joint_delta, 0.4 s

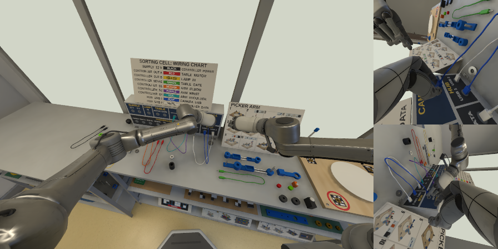R joints 50 86 -81 127 -11 -21 34, 592 -279 1044, 74 -14 -66, 24 97 6, 20, tips 14 26 134, 16 76 135, 7 47 80, -11 43 71. L joints 58 20 -65 90 48 -38 -42, 691 -160 967, 65 -22 -72, 30 95 -2, 2, tips 17 -38 134, 17 -65 137, 7 -49 67, -11 -46 60. Torso joints 797. Base. Camera 138 -5 1500, 72 -2 -70, -3 -100 0

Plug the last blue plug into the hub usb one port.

R500500500500500500500499t500500500i500500500m500500500r500500500 L546493496448618489466498t508479492i504524491m500500500r500500500 B500500500
